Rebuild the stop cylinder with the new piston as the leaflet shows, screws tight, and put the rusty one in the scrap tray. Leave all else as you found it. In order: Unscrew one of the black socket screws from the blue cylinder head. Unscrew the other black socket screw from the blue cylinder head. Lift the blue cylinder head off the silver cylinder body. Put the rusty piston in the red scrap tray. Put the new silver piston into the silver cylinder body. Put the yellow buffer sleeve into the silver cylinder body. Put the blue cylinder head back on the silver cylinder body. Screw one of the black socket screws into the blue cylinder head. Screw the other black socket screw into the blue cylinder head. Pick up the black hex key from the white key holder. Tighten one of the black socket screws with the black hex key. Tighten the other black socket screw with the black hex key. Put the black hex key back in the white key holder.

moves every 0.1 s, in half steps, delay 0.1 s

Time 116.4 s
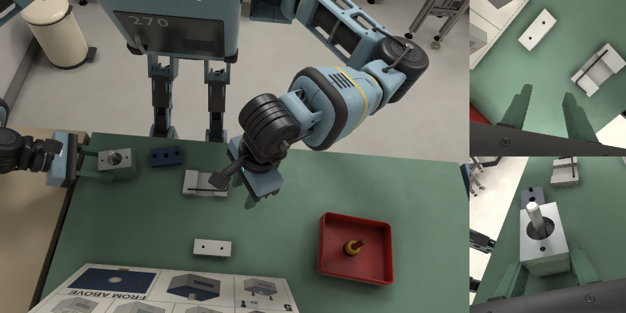C562 R439680334580558514517501401048e344640384 L515656309489599489455505589042e583617360

L614498462504512492500e529490525
L614498462504512492500e521494519
L614498460504512492500
L614500460504512494500
L614498460504512494500
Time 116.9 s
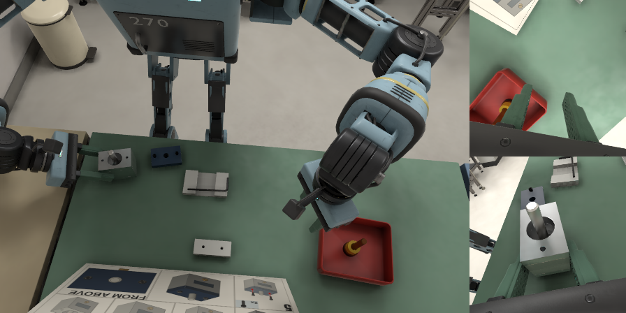C562 R439680334580558514517501401048e343640384 L547656298494600494467504594042e590616366

L605500466504512492500
L587502471504512492500
L553514482504514494500
L524524491504514494500
L506518496502510494500
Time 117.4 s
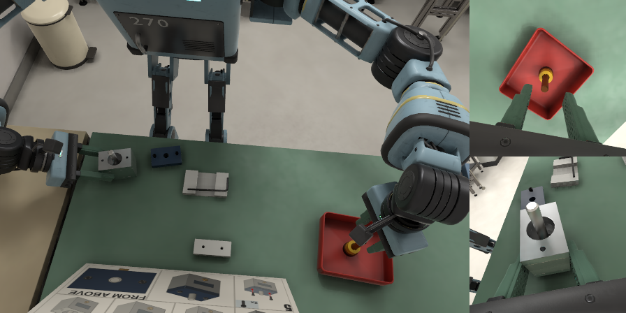C562 R439680334580558514517501401048e343640384 L572657289498600499479501598042e588615364

L500506500
hold
hold
L498520498e500500500
L496540498
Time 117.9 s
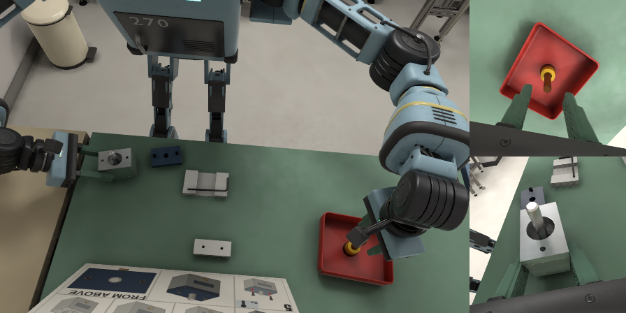C562 R439680334580558514517501401048e343640384 L573659289500600500483500599042e588616364

L498554500
L500560500
L500552500
L500540500
L500530500
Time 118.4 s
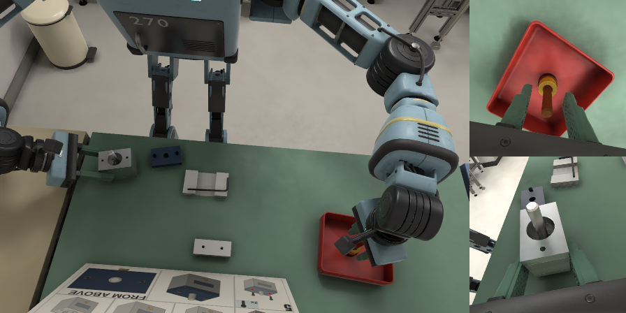C562 R439680334580558514517501401048e344640384 L572673289500600500483500598042e588621364

L500522500
hold
hold
L500500500500500500477
hold
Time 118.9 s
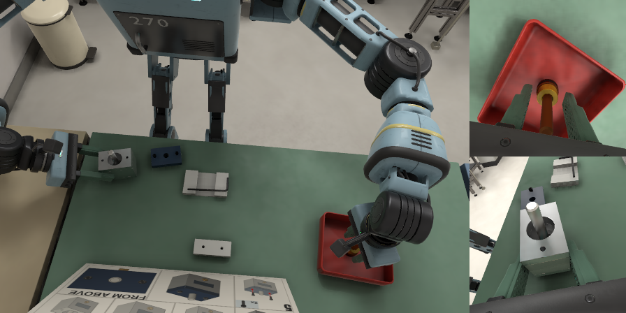C562 R439680334580558514517501401048e344640384 L572678289500600500483500598042e588623365

hold
hold
hold
hold
L500480500500500500504
L500454500
